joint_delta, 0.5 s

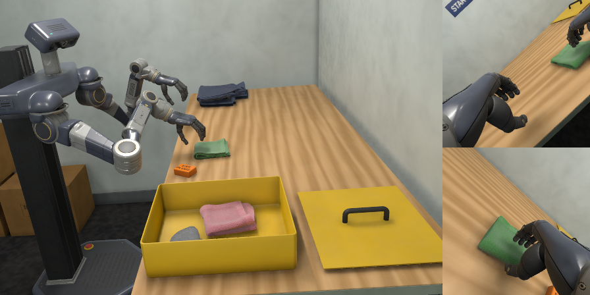R joints 17 73 -73 102 28 -92 66, 536 -4 64, 24 2 -97, 97 7 24, 49, tips 15 15 125, 21 79 126, 4 79 126, -13 79 122, -28 81 110. L joints 60 53 -29 123 60 -100 5, 449 286 150, 33 -8 -94, -91 24 -34, 46, tips 15 -16 124, 21 -77 126, 4 -78 126, -13 -78 121, -28 -80 109. Torso joints 407. Base. Camera 711 -1530 639, -4 93 -38, 100 1 -8

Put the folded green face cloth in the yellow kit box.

R507474463497470527520501t500500500i500500500m500500500r500500500l500500500 L500498499500499501499501t500500500i500501500m500500500r500500500l500500500 T501 B500500500
